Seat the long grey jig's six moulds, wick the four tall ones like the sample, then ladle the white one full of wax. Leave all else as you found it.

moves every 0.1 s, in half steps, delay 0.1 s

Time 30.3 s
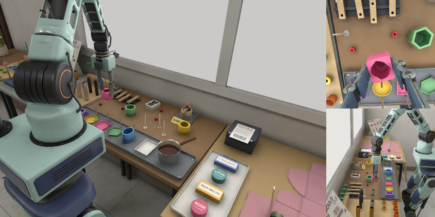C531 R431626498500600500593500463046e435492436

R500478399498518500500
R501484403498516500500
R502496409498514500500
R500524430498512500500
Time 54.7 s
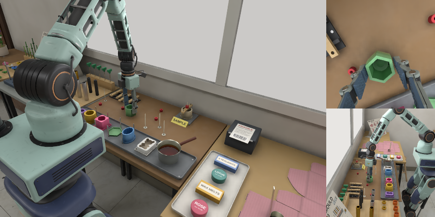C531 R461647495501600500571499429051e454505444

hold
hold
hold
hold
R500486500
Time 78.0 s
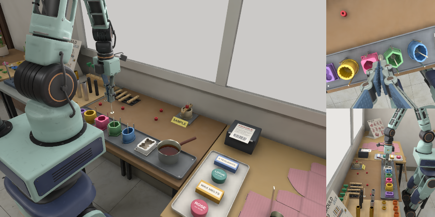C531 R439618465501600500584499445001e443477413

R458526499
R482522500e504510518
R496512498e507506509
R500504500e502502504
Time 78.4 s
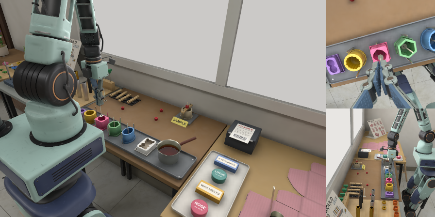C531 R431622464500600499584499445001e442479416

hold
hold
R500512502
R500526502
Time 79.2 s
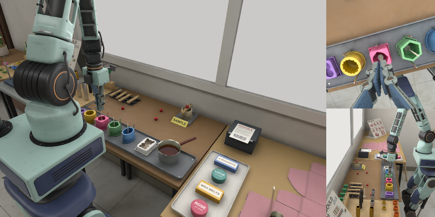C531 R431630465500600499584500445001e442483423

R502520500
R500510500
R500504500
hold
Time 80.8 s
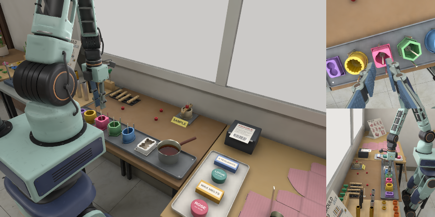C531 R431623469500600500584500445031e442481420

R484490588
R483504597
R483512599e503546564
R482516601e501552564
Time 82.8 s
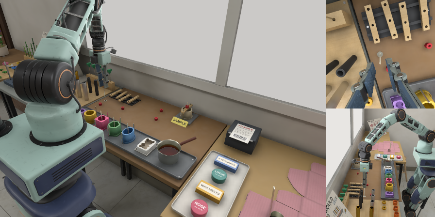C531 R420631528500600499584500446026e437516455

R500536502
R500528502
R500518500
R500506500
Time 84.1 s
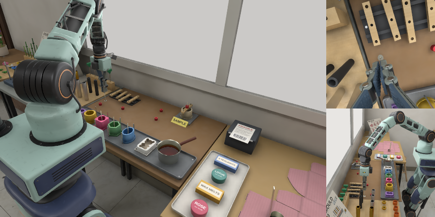C531 R420638528500600500584500446001e437520457

hold
R500486500
R500468498
R499446488
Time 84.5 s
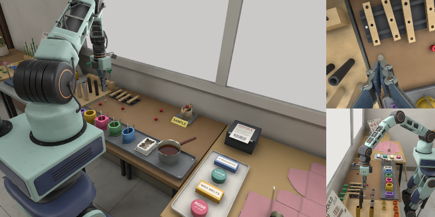C531 R420636529500600500584500446001e437519456

R495434474
R493434457
R493446436
R493462418
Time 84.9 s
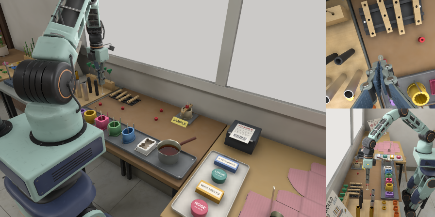C531 R418622519500600501584501446001e437504447

R491474406e506438445
R490484396496502500500
R490490394
R490496396
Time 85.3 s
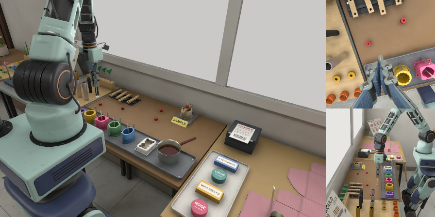C531 R417618500500600500584500445001e438493437

R488502399
R489512409
R492522428
R495526458
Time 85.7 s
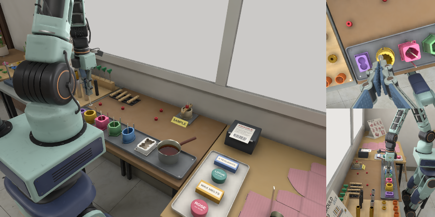C531 R415619480500600500584500445001e436484425

R498522482
R499514494
hold
hold
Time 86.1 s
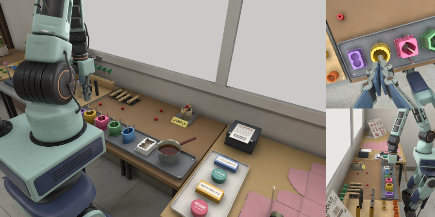C531 R414623476500600499584500445001e435484425

hold
R500512502
R500526502
R500538502
R500540500
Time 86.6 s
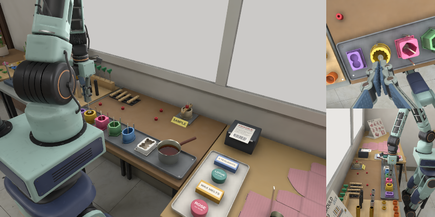C531 R414627476500600499584500445001e435486429

R500536500502500500500
R500530500
R500520500
R500510500
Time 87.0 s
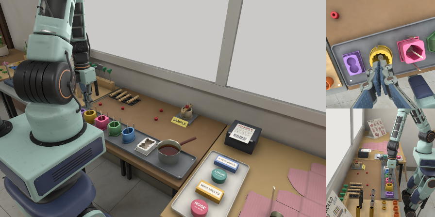C531 R414633476500600500584500446001e433489433

R500504500
hold
hold
R500500500500500500518
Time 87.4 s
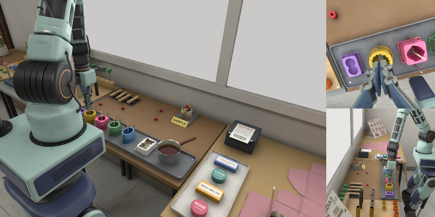C531 R414635476500600500584500445001e433490434

hold
hold
hold
R500498498
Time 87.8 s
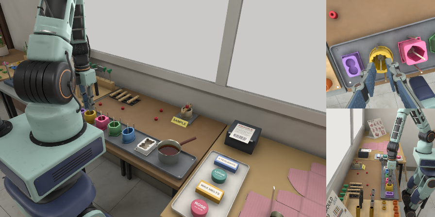C531 R414635476500600500584500445024e433490434

R500488498
R500472500
R501454506
R504446516500500500515
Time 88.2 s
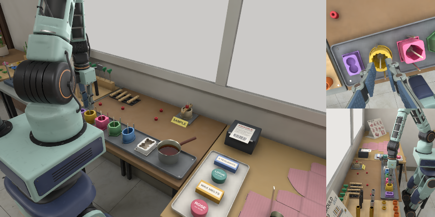C531 R414632476500600500584500446024e433488432

R511456539
R517476562e522514516
R522500582
R525518592
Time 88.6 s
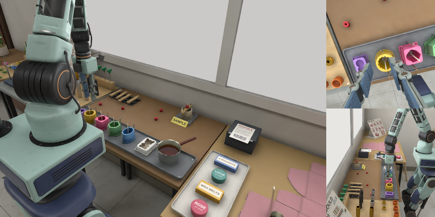C531 R416623484500600500584500446039e437486429

R525526594
R525530594
R525532594
R525530594
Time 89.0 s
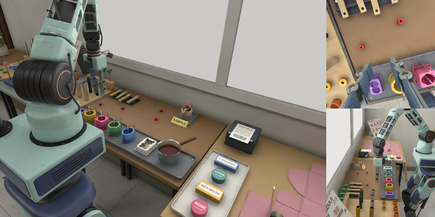C531 R422629507500600499584500445039e440502445

R525530594
R523530594
R523530594
R521528590
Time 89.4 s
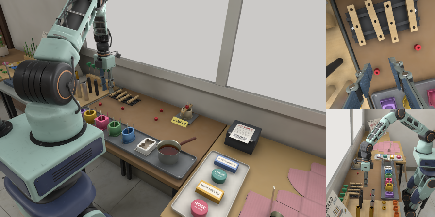C531 R427634525500600499584500445039e441515454

R520526582
R516522571
R510514549
R505508530
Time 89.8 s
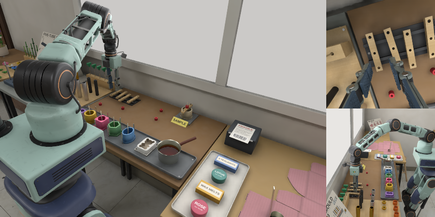C531 R431640542500600499584500445039e440536462

R504502514
hold
hold
hold
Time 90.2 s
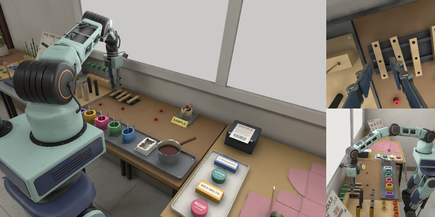C531 R432641546500600500584500445039e438542464

R500510502500498500486
R500522502
R500532500
R500532500
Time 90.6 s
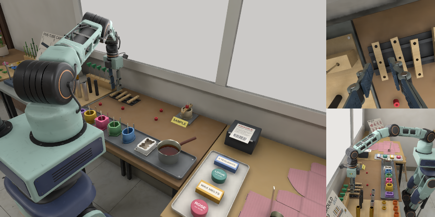C531 R432644546500600500584500446026e438545464

R500524500
R500516500
hold
R500502500
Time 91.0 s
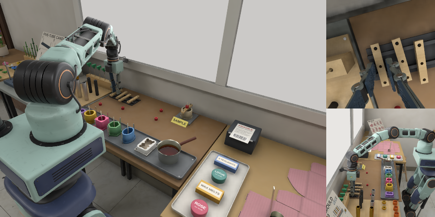C531 R432649546500600500584500446025e438547464

R500500500500500500483
hold
hold
hold
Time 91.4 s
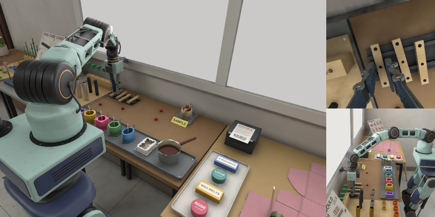C531 R432649546500600500584500446016e438547464

hold
hold
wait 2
R500488500
R500472496
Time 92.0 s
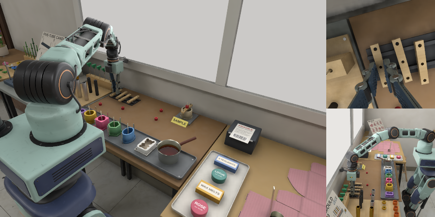C531 R432649546500600500584500446015e438547464

R501458476
R504454447e527402475
R505458425e532390462
R504466409e527394455
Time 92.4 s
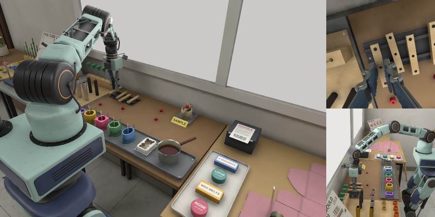C531 R433642541500600500584500446015e441534461

R505474401
R504478399
R504482399496502500500
R504482399
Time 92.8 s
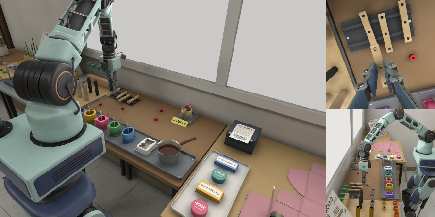C531 R433635520500600501584501446015e446511450

R503480401
R503480401
R503482401
R505482401
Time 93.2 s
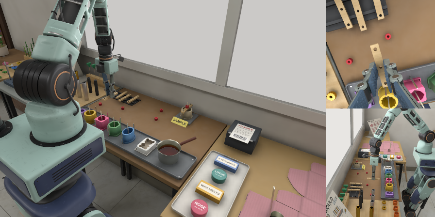C531 R434630496500600501584500446015e446493435

R503480403
R503482405
R502486415
R502490429
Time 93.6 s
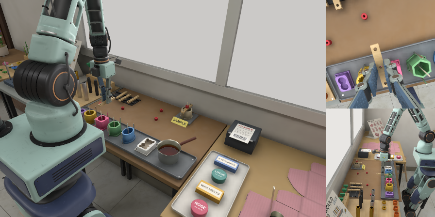C531 R435626477500600500584500446015e445485426

R503498453
R503502471
R500504486
hold
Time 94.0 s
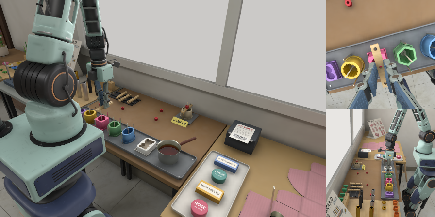C531 R436625466500600500584500446015e444481419

hold
hold
R492502499
R482506498
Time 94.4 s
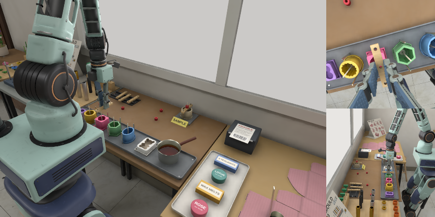C531 R436625465500600499584500446015e444481419

R479510496
R484512498500502500500
R490510499
R494508501
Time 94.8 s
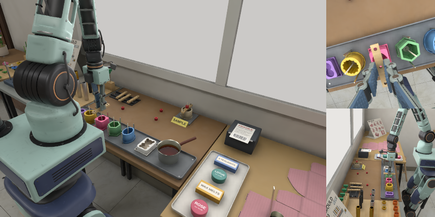C531 R432628465500600499584499445015e442482421

hold
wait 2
R500502500
R500506498
R502508498
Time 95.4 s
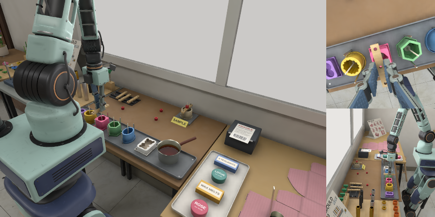C531 R431629465500600499584500445015e442482422

R502510500
R500512500
R500512500
R500510500
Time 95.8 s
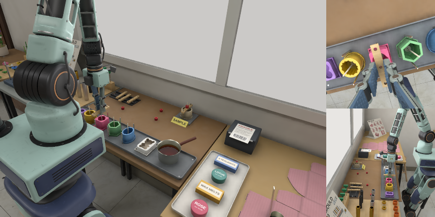C531 R432631465500600499584500445015e442483424

R500510500
R500510500
R500510500
R500510500
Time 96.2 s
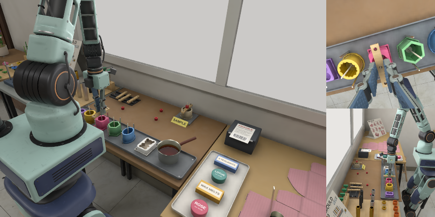C531 R432633465500600499584500445015e442485426

R500510500
R500510500
R500510500e505506509
R500510500e505506509
